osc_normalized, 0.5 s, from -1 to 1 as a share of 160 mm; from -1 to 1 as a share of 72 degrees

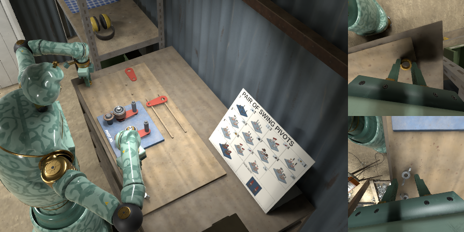R 360 -242 70, 0 0 -100, 96 26 0, 44. L 348 402 37, 0 0 -100, 43 90 0, 28. Base. Camera 207 -960 1233, 28 59 -75, 90 -44 -1

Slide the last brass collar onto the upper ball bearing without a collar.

[0.000, 0.000, 0.000, 0.000, 0.000, 0.000, 0.19, 0.104, -0.500, 0.282, 0.000, 0.000, 0.000, 1.00, 0.000, 0.000, 0.000]
